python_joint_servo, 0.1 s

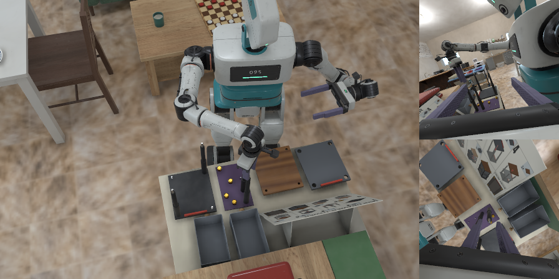R joints 103 10 -83 63 -82 104 -3, 535 -52 291, 0 0 -100, 84 -54 0, 40. L joints -15 32 48 132 -46 91 -56, 264 216 334, 20 -98 -7, -96 -18 -19, 128. Torso joints 337. Base. Camera 1310 -186 1819, -52 -1 -85, 4 100 -3
right.servo_j([1.805, 0.179, -1.455, 1.097, -1.432, 1.812, -0.051])
right.gripper.move(0.040)
left.servo_j([-0.264, 0.552, 0.843, 2.307, -0.798, 1.597, -0.983])
left.gripper.move(0.128)
torso.move(0.337)
base.move(0.000, 0.000, 0.000)

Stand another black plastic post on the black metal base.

right.servo_j([1.794, 0.183, -1.459, 1.107, -1.437, 1.802, -0.046])
